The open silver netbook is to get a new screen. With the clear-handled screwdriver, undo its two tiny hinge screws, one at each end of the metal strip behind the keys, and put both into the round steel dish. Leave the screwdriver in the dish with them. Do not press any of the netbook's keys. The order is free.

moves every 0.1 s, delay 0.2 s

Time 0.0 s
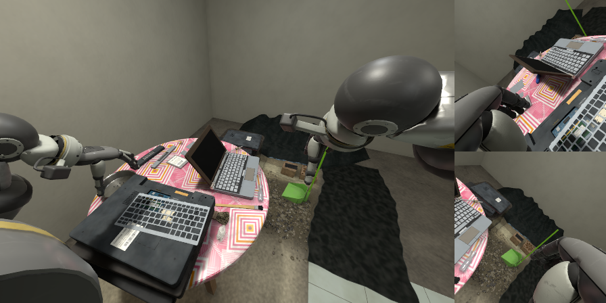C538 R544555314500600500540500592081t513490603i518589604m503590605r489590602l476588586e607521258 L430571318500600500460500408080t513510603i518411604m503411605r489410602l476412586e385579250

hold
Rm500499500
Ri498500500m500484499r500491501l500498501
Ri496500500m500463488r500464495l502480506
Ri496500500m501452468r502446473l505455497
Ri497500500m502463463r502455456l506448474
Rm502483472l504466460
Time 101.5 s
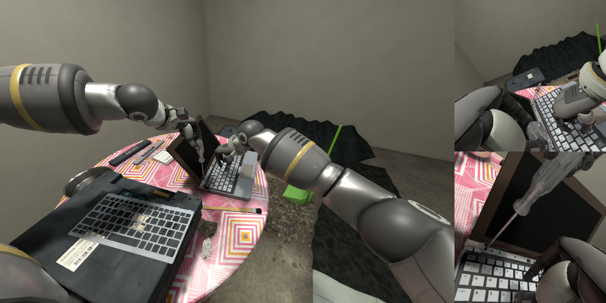C538 R496594353500600500429500570007t513525605i513553606m506537562r492534555l482533550e563555279 L477565348532595495474503404007t516476604i513449605m505462552r491464547l482465543e386515291

L501501501500519500500
L500501501500519500500
L500502501500519500500
L501502501500519500500t498483494
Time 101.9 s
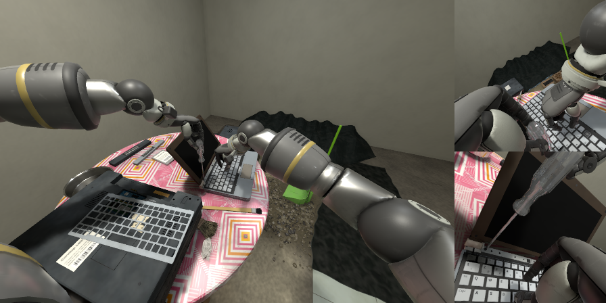C538 R496594353500600500429500570007t513525605i513553606m506537562r492534555l482533550e563555278 L477565348529595485448503415007t516476604i513449605m505462552r491464547l482465543e387515291

L501502501500519500500
L501502500500514500500
L500502500
hold
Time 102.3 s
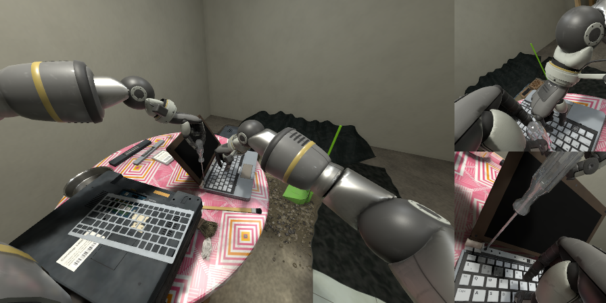C538 R496594353500600500429500570007t513525605i513553606m506537562r492534555l482533550e563555278 L477565348525594478426504433007t515476604i513449605m505462552r491464547l482465543e389514294

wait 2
L500502499
Lt497483494
L500501499500506500500
L501501500500513500500
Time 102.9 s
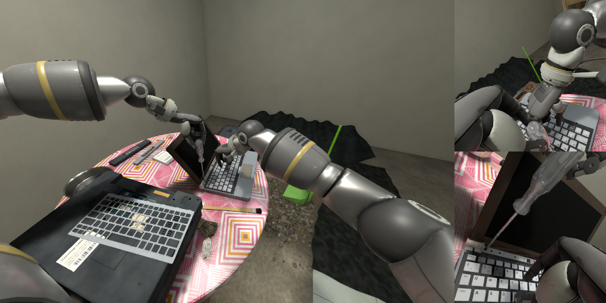C538 R496594353500600500429500570007t513525605i513553606m506537562r492534555l482533550e563555279 L477565348524594477425504434007t515476604i513449605m505462552r491464547l482465543e389514294

L501502500500517501500
L501501500500518501500
L501501500500518500500
L501502500500518500500
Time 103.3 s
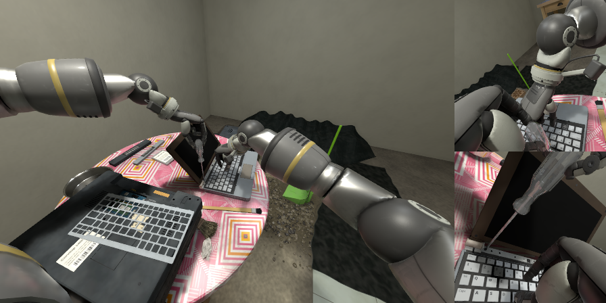C538 R496594353500600500429500570007t513525605i513553606m506537562r492534555l482533550e563555279 L477565348518594473412503453007t512476604i513449605m505462552r491464547l482465543e392514298

L501501500500519500500
L501501500500519500500
L501501500499518500500t502483495
L501501500499518500500
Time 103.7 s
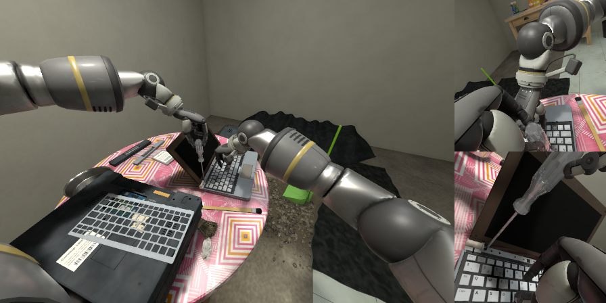C538 R496594353500600500429500570007t513525605i513553606m506537562r492534555l482533550e563555278 L478565348510594469402504480007t511476604i513449605m505462552r491464547l482465543e398514303

L501501500500518500500
L501501500500518500500
L501500499500518500500
L501500499500518501500
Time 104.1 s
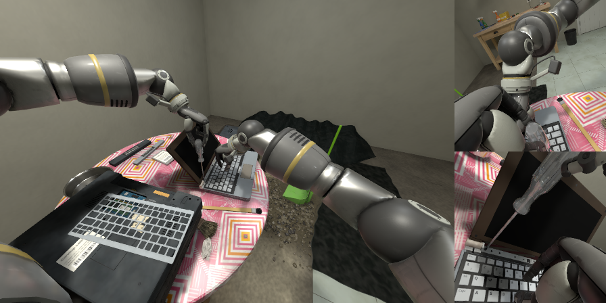C538 R496594353500600500429500570007t513525605i513553606m506537562r492534555l482533550e563555279 L478565348502594467400504507007t512476604i513449605m505462552r491464547l482465543e405513308

L501500500500518501500
L501501500500518500500
L501501499500518500500
L501500499500517500500t503482494
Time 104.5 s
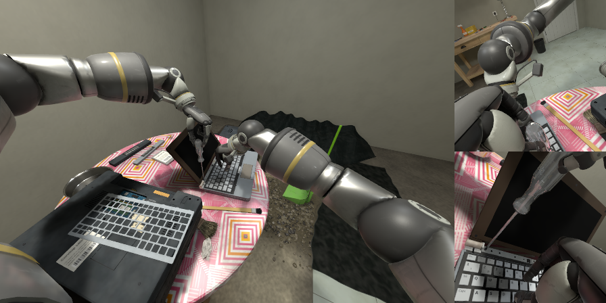C538 R496594353500600500429500570007t513525605i513553606m506537562r492534555l482533550e563555278 L478565348492594468406504534007t512476604i513449605m505462552r491464547l482465543e413513313

L501501500500517500500
L501501500500518500500
L501501499500518500500
L501501499500518500500
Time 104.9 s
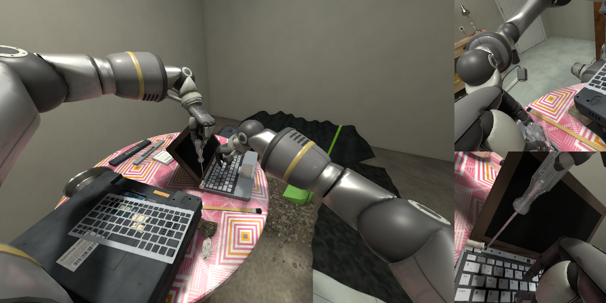C538 R496594353500600500429500570007t513525605i513553606m506537562r492534555l482533550e563555278 L478565347484594471419504558007t513476604i513449605m505462552r491464547l482465543e420513316

L500501499500518500500
L500501500500518500500
L501501500499518500500
L501501499499517500500
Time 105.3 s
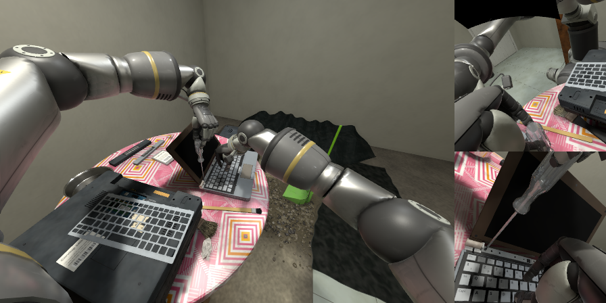C538 R496594353500600500429500570007t513525605i513553606m506537562r492534555l482533550e563555278 L478565347477594477438504579007t513476604i513449605m505462552r491464547l482465543e428513319

L500501499500512500500
hold
hold
hold
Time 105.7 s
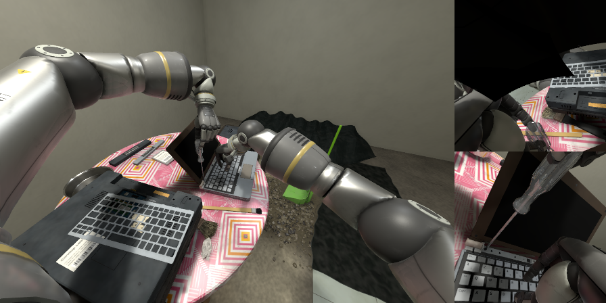C538 R496594353500600500429500570007t513525605i513553606m506537562r492534555l482533550e563555279 L478565347473594481453505588007t513476604i513449605m505462552r491464547l482465543e432513320

hold
L500502500
L500503501501494500500
L500503501501486500500
L499503501500481500500
L499503501500480500500
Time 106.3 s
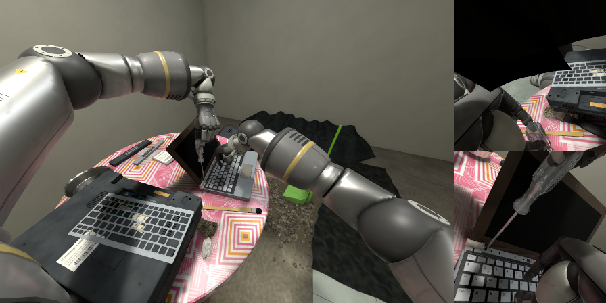C538 R496594353500600500429500570007t513525605i513553606m506537562r492534555l482533550e563555279 L478565347475595479445504583007t513476604i513449605m505462552r491464547l482465543e430513320

L499503501500480500500
L498503501500480500500
L499504501500480500500
L499504501500480500500
